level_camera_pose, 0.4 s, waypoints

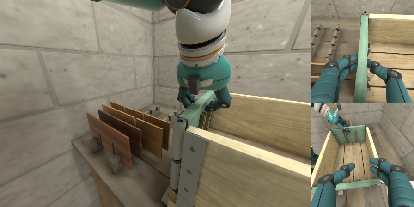R 446 -16 93, -57 64 51, 67 0 74, 34, tips 0 -26 146, 12 25 147, -12 25 147. L 121 102 252, 35 78 52, 81 3 -59, 13, tips 0 16 144, 12 -15 146, -12 -15 146. Base. Head 31 21. Camera 1075, 0 35 94, 100 0 0
R611496273443564551567500574034t500500500i500500500m500500500 L530525313535578552581503441013t500500500i500500500m500500500 B500500500 E500500

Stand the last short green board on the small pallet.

L530527313535578552581502442000t500470482i500524488m500525488 B501500499
